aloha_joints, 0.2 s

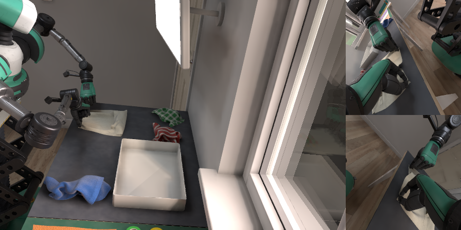R joints 78 29 -92 122 52 -53 6, 351 98 14, 19 1 -98, 3 100 1, 0, tips 16 39 122, 17 53 123, 7 45 64, -10 42 57, -21 41 52. L joints 29 100 -45 130 116 -36 -76, 354 258 14, 17 1 -99, -9 100 0, 0, tips 15 -40 123, 17 -53 123, 7 -45 63, -10 -43 56, -22 -42 51. Torso joints 185. Base. Camera 620 -1323 808, 10 89 -44, 99 -5 13
[0.513, 1.744, -0.794, 2.267, 2.029, -0.633, -1.328, 0.00, 0.015, -0.040, 0.123, 0.017, -0.053, 0.123, 0.007, -0.045, 0.063, -0.010, -0.043, 0.056, -0.022, -0.042, 0.051, 1.367, 0.509, -1.597, 2.121, 0.903, -0.925, 0.105, 0.00, 0.016, 0.039, 0.122, 0.017, 0.053, 0.123, 0.007, 0.045, 0.064, -0.010, 0.042, 0.057, -0.021, 0.041, 0.052, 0.185, 0.000, 0.000, 0.000]

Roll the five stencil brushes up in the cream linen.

[0.513, 1.741, -0.795, 2.264, 2.030, -0.635, -1.330, 0.00, 0.017, -0.052, 0.118, 0.019, -0.044, 0.119, 0.007, -0.044, 0.063, -0.010, -0.043, 0.056, -0.021, -0.041, 0.052, 1.370, 0.510, -1.595, 2.122, 0.908, -0.926, 0.103, 0.00, 0.016, 0.040, 0.122, 0.017, 0.051, 0.123, 0.007, 0.045, 0.064, -0.010, 0.042, 0.057, -0.021, 0.041, 0.052, 0.185, 0.000, 0.000, 0.000]
